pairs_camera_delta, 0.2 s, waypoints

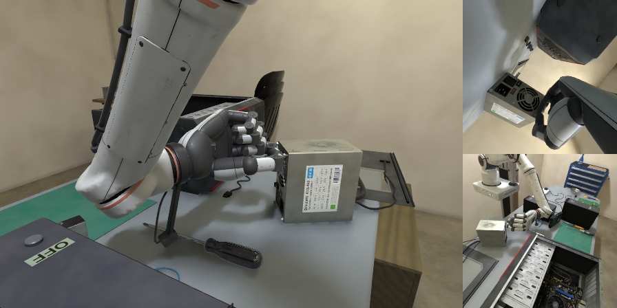R 99 1 512, 100 -1 3, -3 -39 92, 0, tips 24 55 154, 26 76 156, 9 62 97, -14 58 86, -31 57 78. Camera 314, -1 -95 -33

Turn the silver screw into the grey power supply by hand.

position x=+0 y=-1 z=+2 rotation rx=-17.9 ry=+0.2 rz=-0.4 grip=+6 thumb thumb_x=+0 thumb_y=-8 thumb_z=+1 index index_x=-1 index_y=+11 index_z=+0 middle middle_x=-1 middle_y=+2 middle_z=+6 ring ring_x=+0 ring_y=-2 ring_z=+4 little little_x=+1 little_y=-3 little_z=+5
